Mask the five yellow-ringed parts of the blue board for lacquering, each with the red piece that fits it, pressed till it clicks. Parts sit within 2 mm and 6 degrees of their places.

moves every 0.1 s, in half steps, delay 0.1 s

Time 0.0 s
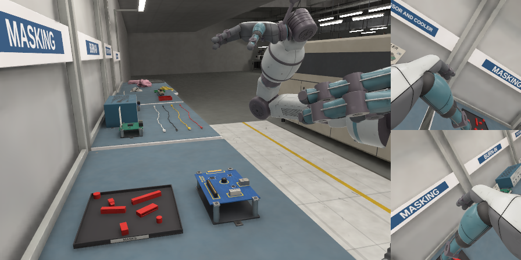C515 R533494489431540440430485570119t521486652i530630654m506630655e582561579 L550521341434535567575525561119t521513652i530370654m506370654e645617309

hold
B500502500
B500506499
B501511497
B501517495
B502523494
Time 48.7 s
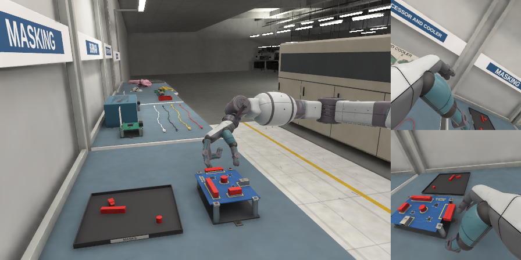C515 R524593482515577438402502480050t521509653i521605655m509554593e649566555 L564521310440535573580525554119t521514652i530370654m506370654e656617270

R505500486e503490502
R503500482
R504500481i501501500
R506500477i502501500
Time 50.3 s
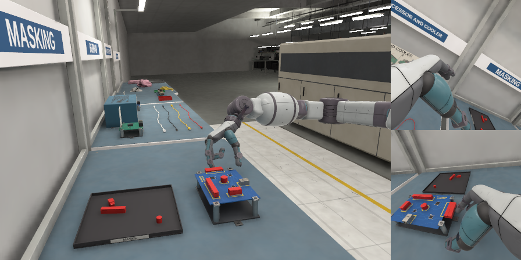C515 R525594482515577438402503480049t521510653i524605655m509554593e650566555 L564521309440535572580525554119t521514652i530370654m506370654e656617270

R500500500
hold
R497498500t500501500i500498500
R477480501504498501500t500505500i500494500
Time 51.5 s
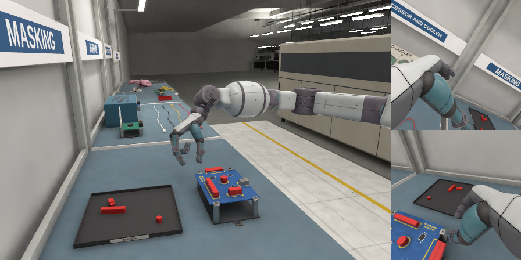C515 R493586472518585450405502469019t521530653i523585655m509554593e617553545 L564521310440535572580525554119t521514652i530370654m506370654e656617270

R395508448513492506500t500501500i500497500
R395508448511492508500t501506499i501493499m500500497
R396510449511494508500t500501500i500499500m499500500e404470418 Le499500502
R396512449513494506500t500501500e406478411
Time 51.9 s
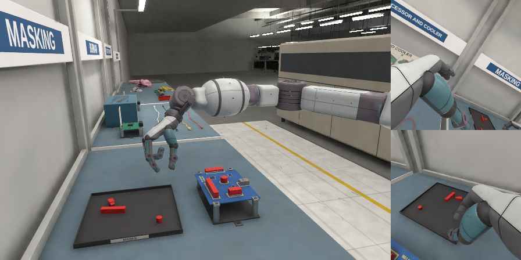C515 R469587461518589459408501462012t522534653i523580654m509554591e590542527 L564521310440535572580525554119t521514652i530370654m506370654e656617270

R398518447513492506500
R396518446511492508500
R399518448511492508500i500501500
R409522453511494508500
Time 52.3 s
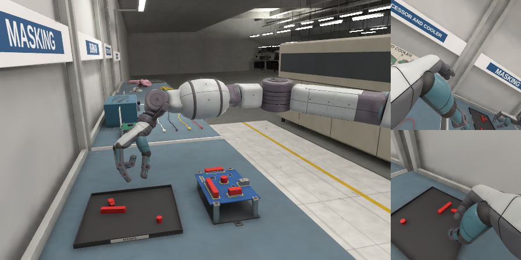C515 R448591451518592466410501456014t522533653i523582655m508554593e571539505 L563521310440535572580525554119t521514652i530370654m506370654e656617270

R421524459511494508500
R441528468510496507500
R460528477505496506500
R480520491
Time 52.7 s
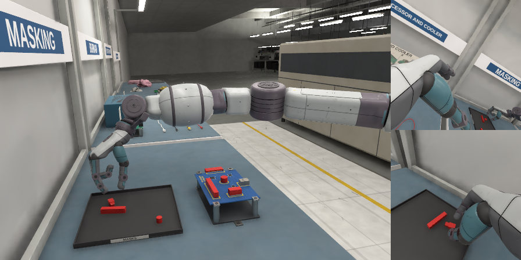C515 R436596444516595472412501453014t522533653i523583655m508554593e562541488 L563521310440535572580525554119t521514652i530370654m506370654e656617270

hold
R500500503
hold
hold
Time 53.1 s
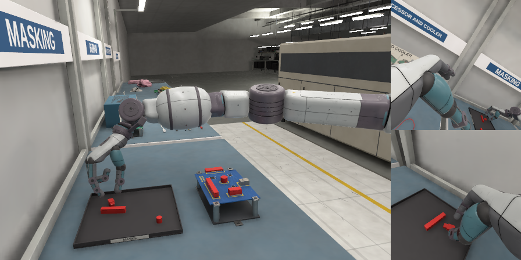C515 R435598444515595472412500452014t522533653i523583655m508554593e560543484 L564521310440535572580525554119t521514652i530370654m506370654e656617270

R500514497
R503526495
R503530495
R502522497t500502500i500499500
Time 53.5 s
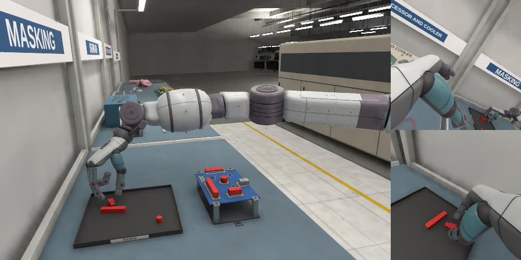C515 R435601443515595472412500452014t522533653i523583655m508554593e560544484 L564521310440535572580525554119t521514652i530370654m506370654e656617270

R502518497t500505500i501495500
R502514497i500495500
Rt499505500i500495500
Rt499505500i500495500
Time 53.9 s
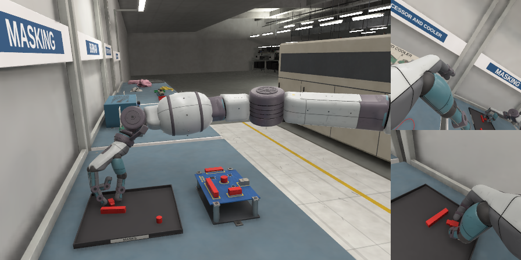C515 R436604443515595472412500453008t522537653i523578655m508554593e560545485 L564521310440535572580525554119t521514652i530370654m506370654e656617270

Rt500505500i501495500
Rt500506500i501495500
R498506499502500501500t500502500i500499500
Rt500505498i500496498m501500499
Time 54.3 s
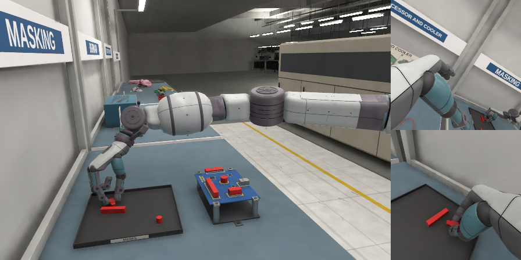C515 R436604443515595472412500453003t522540654i524574655m508554593e560545485 L564521310440535572580525554119t521514652i530370654m506370654e656617270

R498506499t500508497i501493497m501500496
Ri501493498
R501502498500502500500m500500496
R508486499500508500500m500500496
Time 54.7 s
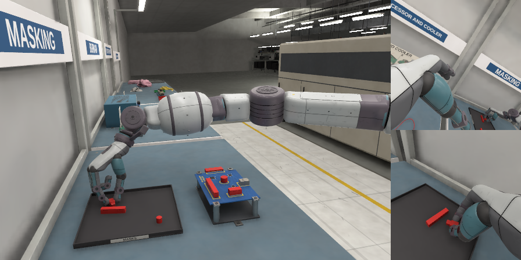C515 R436604442514595473412500453002t522541653i524573655m509554589e560545485 L564521310440535572580525554119t521514652i530370654m506370654e656617270

R520468502500516500500m500500496
R540456506500524500500i501494498m500500496
R560456505498532499500m500500496
R574462506497536500500m500500496e573464608
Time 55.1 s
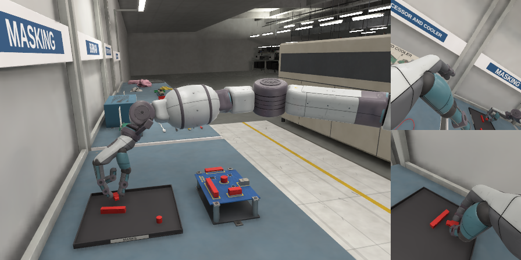C515 R441598443511595472407501465002t521542653i524573655m509554584e566539495 L563521310440535573580525554119t521514652i530370654m506370654e656617270

R583466504497538500500m500500496e577478603
R588470503498538499500m500501497e575492592
R589472502498538499500
R594476502500540497500
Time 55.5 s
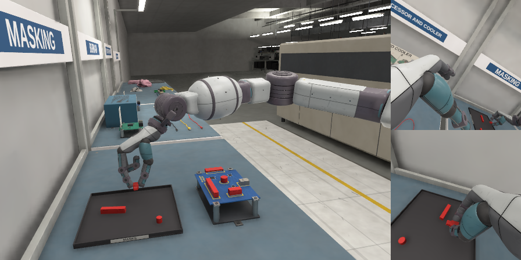C515 R457591444502595469400499491002t521542653i524573655m509555579e581534516 L564521310441535573580525554119t521514652i530370654m506370654e656617270

R594476502500540497500
R595478504501538498500
R595482504501538498500
R595484504501538496500
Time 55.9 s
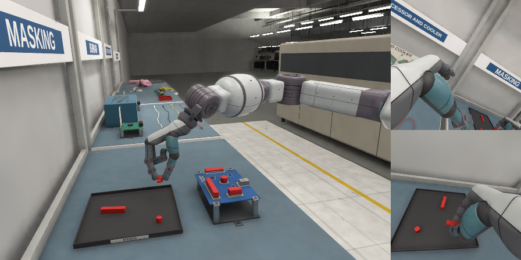C515 R476585444492595470402498519002t521542653i524573655m509555579e593537529 L564521310440535573580525554119t521514652i530370654m506370654e656617270

R595484504501540496500
R595484504501540496500
R596486502502540497500
R595488504502538497500
